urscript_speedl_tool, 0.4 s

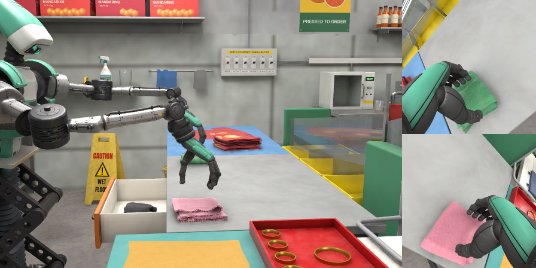R -14 350 1200, -18 98 -3, 97 18 13, 66, tips 15 6 124, 21 87 126, 4 88 126, -13 87 122, -28 89 109. L -48 342 1772, -16 99 0, -98 -16 13, 66, tips 15 -6 124, 21 -88 125, 4 -87 125, -13 -88 122, -27 -89 109. Base. Camera 1240, 0 17 99, 100 0 0

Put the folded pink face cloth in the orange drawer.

speedl(in_tool([-0.014, 0.029, -0.001, 0.02, -0.01, 0.00]), a=5) # right
rq_move(79) # right
set_thumb([0.000, 0.000, 0.000]) # right
set_index([0.000, 0.000, 0.000]) # right
set_middle([0.000, 0.000, 0.000]) # right
set_ring([0.000, 0.000, 0.000]) # right
set_little([0.000, 0.000, 0.000]) # right
speedl(in_tool([-0.087, -0.088, -0.001, -0.05, 0.05, -0.33]), a=5) # left
rq_move(79) # left
set_thumb([0.000, 0.000, 0.000]) # left
set_index([0.000, 0.000, 0.000]) # left
set_middle([0.000, 0.000, 0.000]) # left
set_ring([0.000, 0.000, 0.000]) # left
set_little([0.000, 0.000, 0.000]) # left
set_base([0.000, 0.000, 0.000])
